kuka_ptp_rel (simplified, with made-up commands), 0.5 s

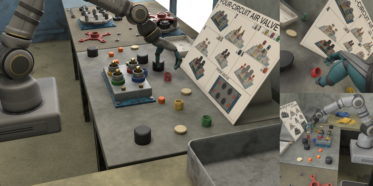R joints -28 26 -29 98 -8 27 34, 578 -1 63, -1 1 -100, 92 -40 -1, 49, tips 13 9 105, 20 70 106, 6 70 106. Torso joints 509. Base. Camera 201 -1030 562, 22 84 -49, 96 -27 -2

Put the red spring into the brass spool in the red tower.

PTP_REL {A1 -1.70, A2 1.49, A3 -1.53, A4 -0.39, A5 -0.83, A6 0.51, A7 3.86}
GRIP(49.1)
